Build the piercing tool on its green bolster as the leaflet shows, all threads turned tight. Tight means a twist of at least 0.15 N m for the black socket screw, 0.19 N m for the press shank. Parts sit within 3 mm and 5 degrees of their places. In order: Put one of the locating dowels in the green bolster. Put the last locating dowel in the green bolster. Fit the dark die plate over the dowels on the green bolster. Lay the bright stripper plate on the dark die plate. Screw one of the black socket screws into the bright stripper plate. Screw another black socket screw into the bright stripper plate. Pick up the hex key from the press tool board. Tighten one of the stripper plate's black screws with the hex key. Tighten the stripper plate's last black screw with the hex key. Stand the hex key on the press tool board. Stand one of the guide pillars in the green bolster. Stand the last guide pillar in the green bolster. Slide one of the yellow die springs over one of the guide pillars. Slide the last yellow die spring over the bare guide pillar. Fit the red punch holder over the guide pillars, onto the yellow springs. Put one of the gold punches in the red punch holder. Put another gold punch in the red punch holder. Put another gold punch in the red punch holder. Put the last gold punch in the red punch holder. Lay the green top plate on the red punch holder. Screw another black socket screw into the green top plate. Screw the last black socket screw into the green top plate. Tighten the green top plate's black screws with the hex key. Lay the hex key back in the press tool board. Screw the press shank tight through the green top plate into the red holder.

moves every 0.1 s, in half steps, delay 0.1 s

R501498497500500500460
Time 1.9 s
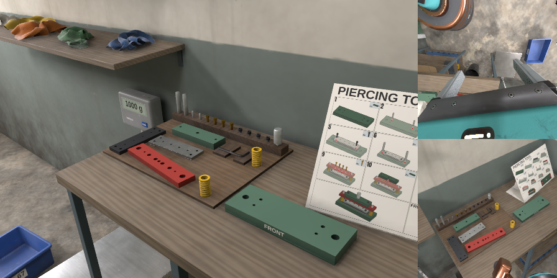C527 R354571425500600500409500541110

R501498497500500500460
R500500500500500500460
R500500500500500500476
hold
hold
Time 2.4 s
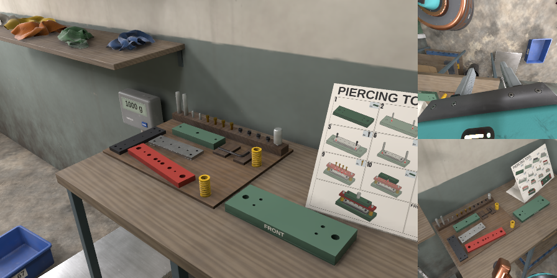C527 R354572425500600500409500541056

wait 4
R502496495
R501494493
hold
hold
hold
E501502
E512517
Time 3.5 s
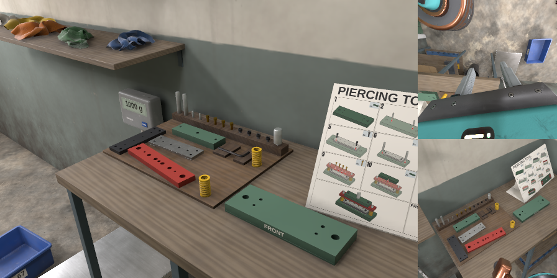C527 R354571425500600500409500541056

E532545
E556580
E578611
E592631
E596637
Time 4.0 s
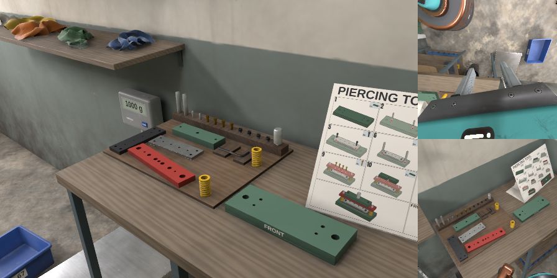C527 R354571425500600500409500541056

E589627
E573603
E548568
hold
hold
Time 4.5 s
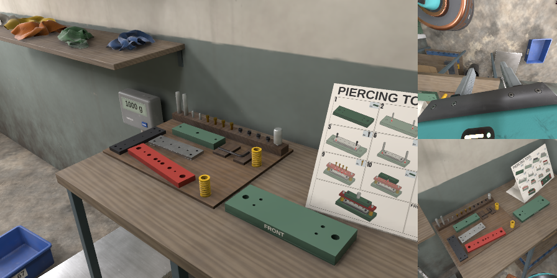C527 R354571425500600500409500541056

hold
hold
hold
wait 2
B505501500
B517505500
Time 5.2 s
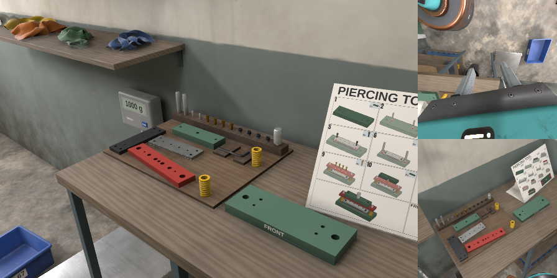C527 R354571425500600500409500541056

B531509500
B543513500
B552515500
B556516500
B556516500
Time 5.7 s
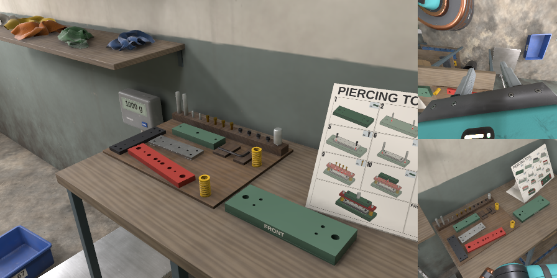C527 R358571450500600500409500541056

B550515500
B541512500
B528508500
R502496495 B514504500
hold
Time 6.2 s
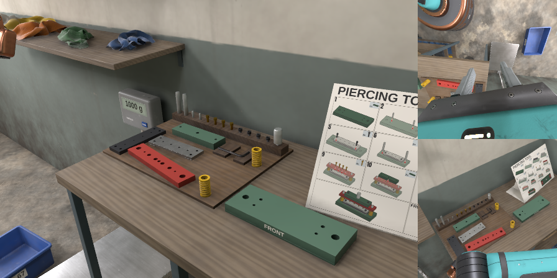C527 R361571469500600499409500541056

hold
hold
hold
R517504510500506500500
R538510522500512500500
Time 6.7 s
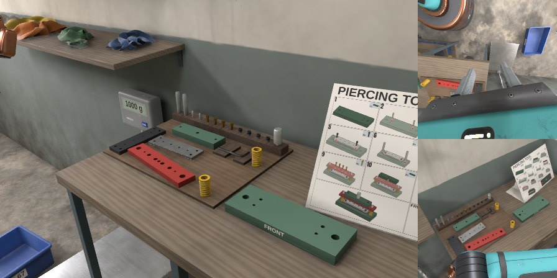C527 R361571469500600500409500542056

R566524543500522500500
R589534559500530500496
R602540571500536500500
R609542576502538499495
R612540575502538499500
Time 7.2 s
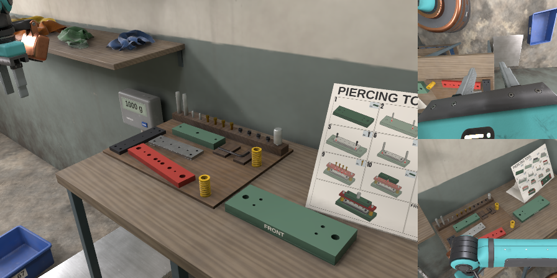C527 R378578481500600499420500559050

R612542577502538499497
R612542576502540499500
R612542576501540499497
R613542576501540499500
R614542576501538498500
